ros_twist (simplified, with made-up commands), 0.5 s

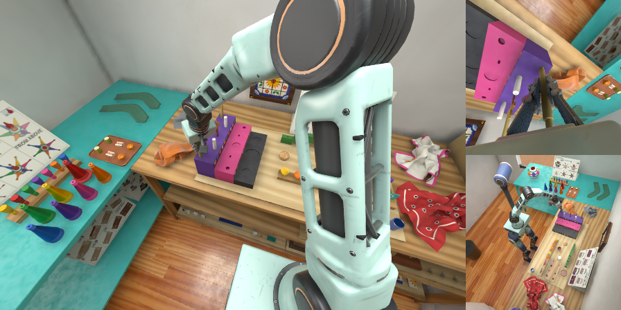R 403 431 200, 23 26 -94, -74 67 0, 15. Base. Camera -9 158 751, 59 19 -79, 30 -95 0

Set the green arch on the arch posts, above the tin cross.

twist: {linear: {x: 0.000, y: 0.000, z: -0.001}, angular: {x: 0.00, y: 0.01, z: 0.00}}
gripper: {position: 0.076}
cmd_vel: {linear: {x: 0.000, y: 0.000}, angular: {z: 0.000}}
